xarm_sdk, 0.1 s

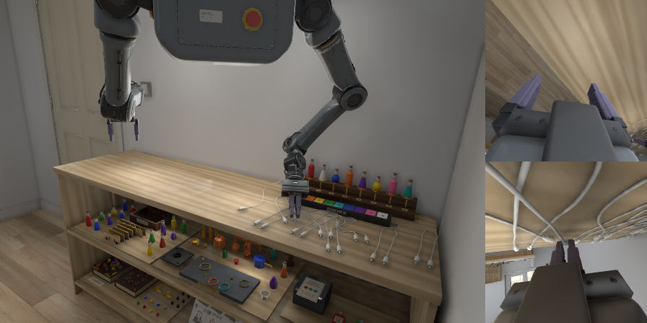R 56 -268 33, -73 24 -64, -32 -95 1, 10. L 544 348 206, 0 0 -100, 0 -100 0, 94. Base. Camera -800 120 479, 94 -22 -28, -21 -98 3
right.set_servo_cartesian([55.7, -268.1, 33.1, 179.5, 50.1, -19.0])
right.set_gripper_position(95)
left.set_servo_cartesian([544.3, 347.9, 206.4, -180.0, 0.0, 0.0])
left.set_gripper_position(850)
base.move(0.0, 0.0, 0.0)

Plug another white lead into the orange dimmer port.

right.set_servo_cartesian([62.7, -275.2, 58.2, 179.3, 40.7, -19.7])
right.set_gripper_position(0)
left.set_servo_cartesian([544.1, 347.3, 206.0, -180.0, 0.0, 0.0])
